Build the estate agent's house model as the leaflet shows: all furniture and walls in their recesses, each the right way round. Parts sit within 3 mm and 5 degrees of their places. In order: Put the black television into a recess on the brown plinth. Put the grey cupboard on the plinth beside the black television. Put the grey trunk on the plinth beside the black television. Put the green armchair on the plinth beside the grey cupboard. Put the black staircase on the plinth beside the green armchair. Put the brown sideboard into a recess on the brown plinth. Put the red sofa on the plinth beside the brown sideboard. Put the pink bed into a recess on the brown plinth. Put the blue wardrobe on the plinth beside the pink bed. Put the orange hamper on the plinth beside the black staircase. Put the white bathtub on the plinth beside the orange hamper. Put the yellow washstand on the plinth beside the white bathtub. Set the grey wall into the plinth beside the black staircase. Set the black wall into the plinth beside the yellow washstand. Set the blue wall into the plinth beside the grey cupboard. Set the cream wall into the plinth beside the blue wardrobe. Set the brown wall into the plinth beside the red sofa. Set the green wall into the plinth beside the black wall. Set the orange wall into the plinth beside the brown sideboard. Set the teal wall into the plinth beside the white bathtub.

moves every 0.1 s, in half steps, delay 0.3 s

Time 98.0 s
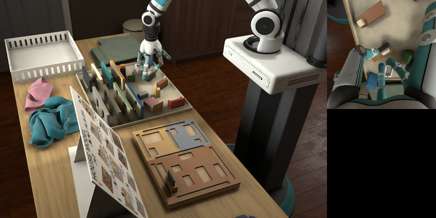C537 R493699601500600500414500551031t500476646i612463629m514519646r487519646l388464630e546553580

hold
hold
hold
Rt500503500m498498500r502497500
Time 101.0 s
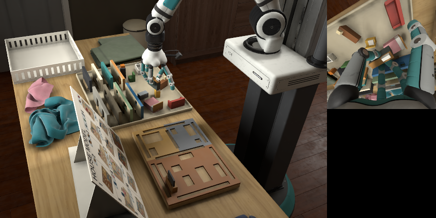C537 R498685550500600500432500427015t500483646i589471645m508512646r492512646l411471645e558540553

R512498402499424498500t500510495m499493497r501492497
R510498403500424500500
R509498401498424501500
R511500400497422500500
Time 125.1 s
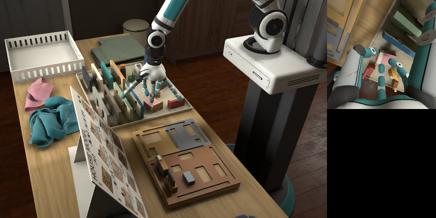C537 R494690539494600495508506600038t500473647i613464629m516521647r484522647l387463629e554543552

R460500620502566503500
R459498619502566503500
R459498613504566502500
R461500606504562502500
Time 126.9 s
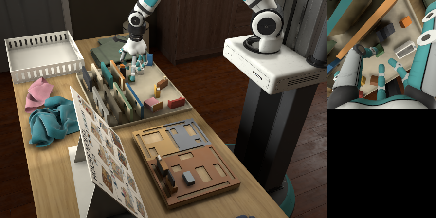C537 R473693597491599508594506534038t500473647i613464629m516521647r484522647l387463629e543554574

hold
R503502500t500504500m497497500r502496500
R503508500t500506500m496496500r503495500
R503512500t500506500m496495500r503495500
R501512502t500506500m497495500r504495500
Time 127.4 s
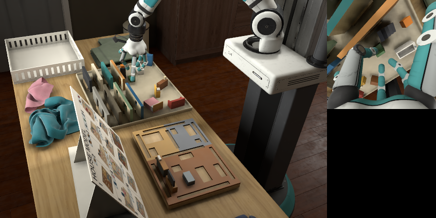C537 R473693597491599508594506534038t500473647i613464629m516521647r484522647l387463629e543554574

R502508499t500504498i499500501m498497498r502497498l501500501
R502508496t500507497i495501505m496495497r504495497l504501504
R503514495t500501500i500499500m499499500r501499500l500499500
R503520498i501500499l499500499
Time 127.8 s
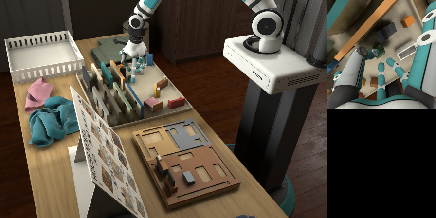C537 R473696597491599508594506534023t500481647i613464629m512516647r488516647l387463629e542555574

R503522498
R502520499
R503514500
R503508500l498499498
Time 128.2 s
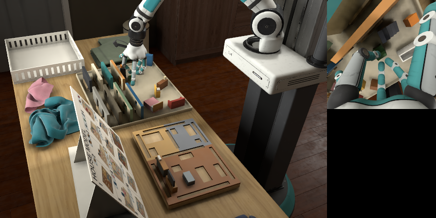C537 R473700596491599508594506534019t500483646i612463630m510514646r489514647l388463630e540558575

hold
hold
Rl499500499
hold
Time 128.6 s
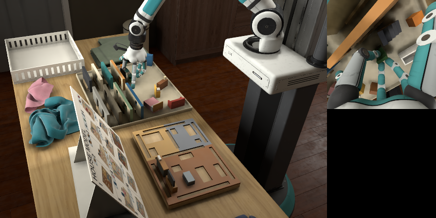C537 R474703596491599508594506534020t500483647i613464629m510515647r489515647l388464630e538559575

Rt500502500m499498500r501498500
Rt500505500m497496500r503496500
Rt500505500m497496500r503496500
Rt500505500m497495500r504495500
Rt500505500m497495500r504495500
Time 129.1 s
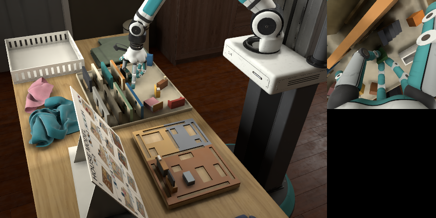C537 R474703596491599508594506534016t500484647i613464629m510513647r490513647l389464631e538559575

Rt500505500m497495500r504495500
Rt500502498m498497498r502497498
Rt500506495i497501503m496495495r504494495l501500500
Rt500510493i494502505m494493493r506492493l504501503
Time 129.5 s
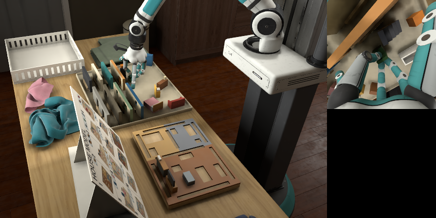C537 R474703596491599508594506534008t500489648i613464629m507510648r493510649l389464631e539559575

Ri494502505l506502505
Ri494502505l505502504
R502490499i494502505l503501503
R503476495500498500500i494502505l502500501
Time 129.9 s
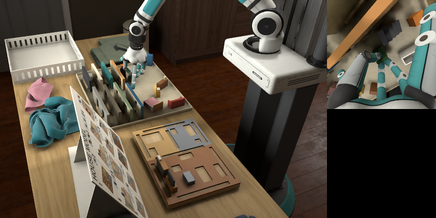C537 R474703596491599508594506534006t500489646i608465633m507509646r494509647l395466636e538559575

R508450478500492500500i494502504l501500500
R515428458498486501500i494502504l502500501
R524420430500478500500i494502504m495494496l505502503
R531424407500470500500i494502504l506502503
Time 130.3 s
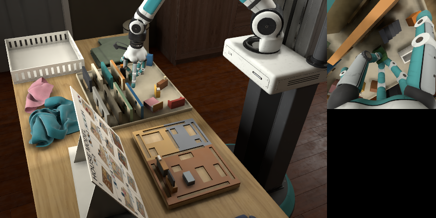C537 R474698594491599508593506536006t500489646i601467639m507509646r494509647l400467640e541555573

R536448390500464500500
R538474384499462498500i498501501l504501502
R539490381499462498500m495493496l505502502
R539496381499460498500
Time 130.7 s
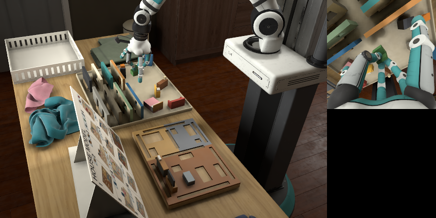C537 R480683575488599506583507555006t500489646i595469643m507509646r494509647l406469643e554543563

R540498380499460498500i499500500r505492495
R540500380497460500500
R540500380497460500500i497500501
R539498381498460501500i497501501
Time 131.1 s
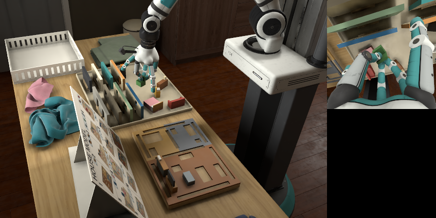C537 R489682549488599503563505577006t500489646i594470643m507509647r494509647l411471645e559539553

R539500381498460501500
R540500380499460498500
R539500378499460498500
R537500379497460500500
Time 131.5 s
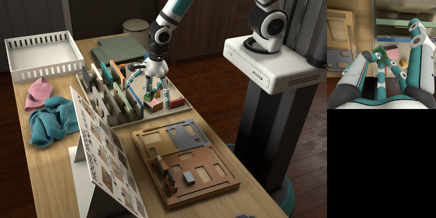C537 R497682522487599499537506593006t500489646i590471645m507509647r493509647l411471645e564538543

R539498381497460500500
R539498381497460500500
R537502379497460500500
R537510379499462498500
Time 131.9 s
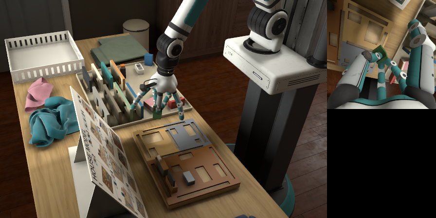C537 R506682495488599496508505600006t500489646i590471645m507509647r493509647l411471645e567539533

R537526385499462498500
R534542392497464500500
R528550412497470500500
R521548436497478500500
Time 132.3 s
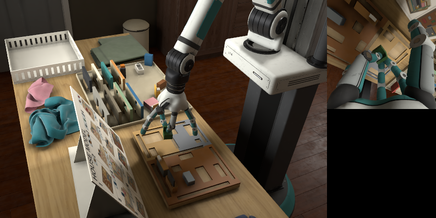C537 R514684469491599493479505598006t500489646i590471645m507509647r493509647l411471645e567544520

R512534463497488500500
R506516482497494500500
R502504493
hold
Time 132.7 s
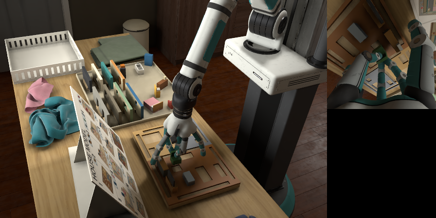C537 R519694454492599491462506593006t500489646i590471645m507509647r493509647l411471645e565552509

hold
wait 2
R501500504
R499500506
hold
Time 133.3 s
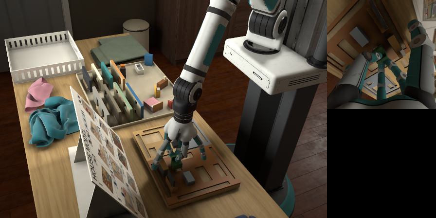C537 R519695453493599490461507592006t500489646i590471645m507509647r493509647l411471645e565553509

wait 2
R502500503
R505504503502500499500
R505506503
R504506502
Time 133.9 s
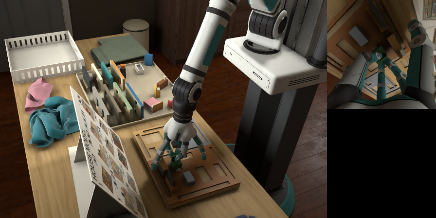C537 R519695453493599490461507592006t500489646i590471645m507509647r493509647l411471645e564553509

hold
hold
hold
R500498503
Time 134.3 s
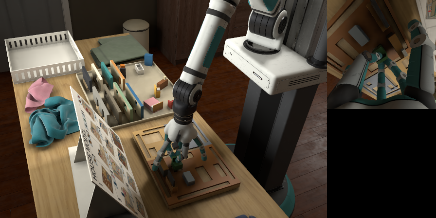C537 R520697453493599491462506592006t500489646i590471645m507509647r493509647l411471645e564554508

R500500503
hold
hold
hold
R500500500
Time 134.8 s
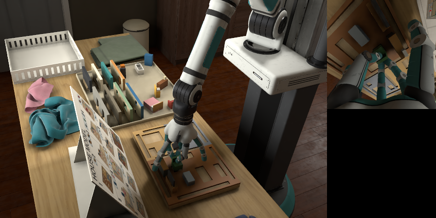C537 R520697453493599491462506592006t500489646i590471645m507509647r493509647l411471645e564554508

R500502500
R501502502
R501502502
R501504502
R500506503
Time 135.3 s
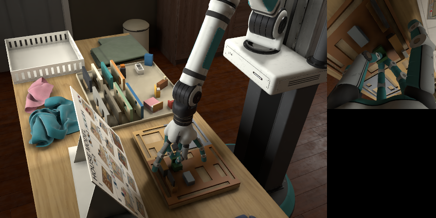C537 R520698453493599491462506592006t500489646i590471645m507509647r493509647l411471645e564555507

R500506503
hold
R501500502
hold
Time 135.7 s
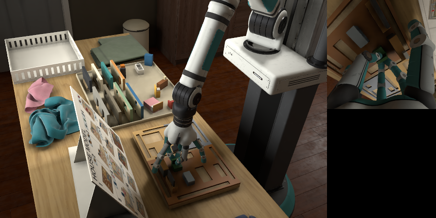C537 R520700453493599491462506592006t500489646i590471645m506509647r493509647l411471645e563556507

hold
R501502502t500505498m498496498r502496498
Rt500499500m500499500r500499500
Rm500501500r500501500
R501500502m501501500r500501500
R501498502t500499500r499501499
R502496503t500498500i502499499m501501499r499501499l498499499
R501494504t500494500i503499499m503504499r496504499l497499499
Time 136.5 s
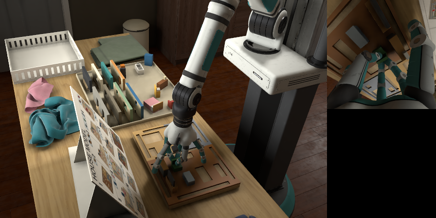C537 R520700453493599490461506592009t500489646i590471645m507510647r493510648l411471645e563556507

R500492503t500493500i511496494l487496493
R501486502t500496500i515495491r498503500l484495491
R501478502i514495490l485495490
R501476502i512496491l489496491
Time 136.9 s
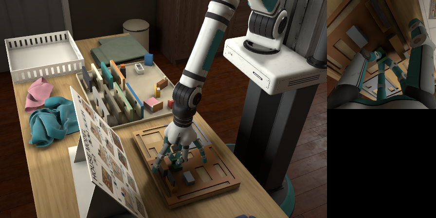C537 R520699453493599491461506592017t500483646i594470643m509513646r490513646l407470643e563555507

R500478503i508497493l495498496
Rl497499497
R501494502i502500498l496499497
Ri504499497l496499496
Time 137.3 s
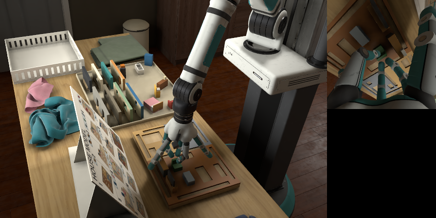C537 R520695453493599490461506592020t500482646i611464631m510515646r490514646l393465635e565553509

Ri504499496
R501496504t500498500i503499497m502502500r498502500
R499488508499502498500t500494500m504505500r496505500
R495476514499504498500t500491500m505507500r495508500
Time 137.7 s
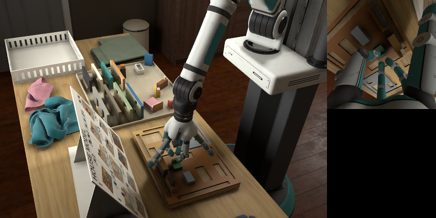C537 R520694453493599491462506592020t500482646i612464630m510515646r490514646l389464630e565552509

R486464531497510500500t500489500m506509500r494509500
R478462553497518500500t500489500m507509500r493510500
R465474578496526498500t500489500m507510500r493510500
R454488597495532497500t500489500m507510500r493510500
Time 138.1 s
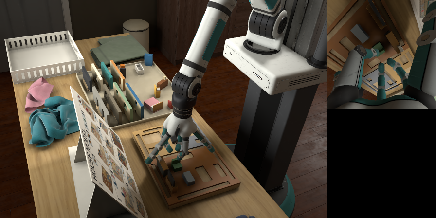C537 R518690456493599490465507593036t500473646i613463629m515521646r485521646l388464629e566549513

R450496608495536497500t500489500m507510500r493510500
R449498614495538497500t500489500m507510500r493510500
R449498616494538499500t500489500m507510500r493510500
R449498616494538499500t500489500m507510500r493509500
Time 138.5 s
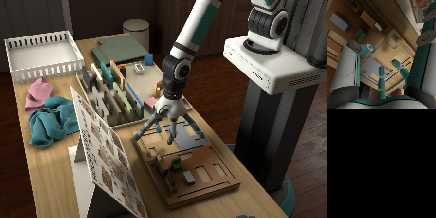C537 R509686476493599488488512599064t500459646i613463629m523532646r477532646l388464629e563545524

R449498616494538499500t500489500m507510500r493509500
R448498615494538499500t500490500m506508500r494508500
R449500616494538499500
R449500616496538501500
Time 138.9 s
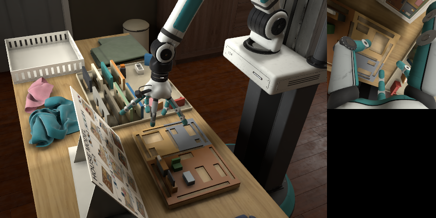C537 R497686501490598485517517597092t500445646i613463629m532544646r469543646l388464629e559543536

R449500616494538502500
R449498614494540502500
R448498615494540502500
R448498615495538504500
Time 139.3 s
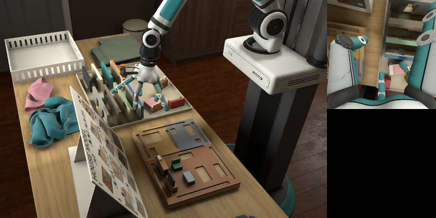C537 R485686526486598483544522587104t500439646i613463629m535549646r465549646l388464629e554543548

R449500614495538504500
R449498614495538504500
R449498614495538504500
R449498614497538505500
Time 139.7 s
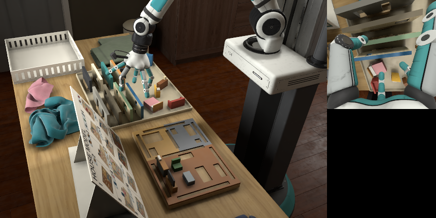C537 R473686551479596483567527569105t500439646i613463629m535549646r465549646l388464629e550546559

R449500614497538505500
R451498612497538505500
R451498607497538505500
R454498600498534507500
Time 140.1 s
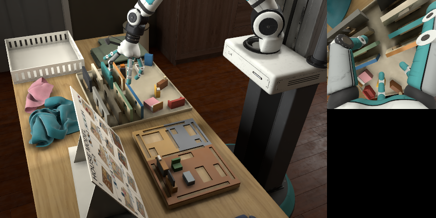C537 R459686580471595487585532542105t500439646i613463629m535549646r465549646l388464629e545551570

R463504582499528506500
R474510561500522503500
R486514534500512503500
R494512515501506502500
